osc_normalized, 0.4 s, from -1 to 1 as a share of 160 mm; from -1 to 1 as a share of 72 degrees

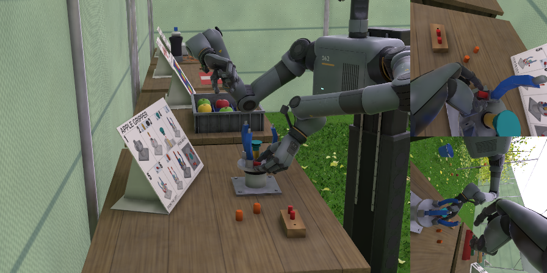R 515 -155 1176, 47 57 -68, -64 75 18, 16, tips 16 24 123, 26 69 125, 6 44 75, -13 40 66. L 493 12 952, 37 -75 -55, -58 -65 50, 11, tips 17 -28 123, 25 -67 125, 6 -43 72, -13 -41 62. Base. Camera 1457 1176 1510, -52 -80 -29, -84 55 -2

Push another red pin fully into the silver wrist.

[0.000, 0.000, 0.000, 0.000, 0.000, 0.000, 0.67, 0.000, 0.000, 0.000, 0.000, 0.000, 0.000, 0.000, 0.000, 0.000, 0.000, 0.000, 0.000, -0.048, 0.093, 0.069, 0.000, 0.000, 0.000, 0.77, 0.000, 0.000, 0.000, 0.000, 0.000, 0.000, 0.000, 0.000, 0.006, 0.000, 0.002, 0.010, 0.000, 0.000, 0.000]
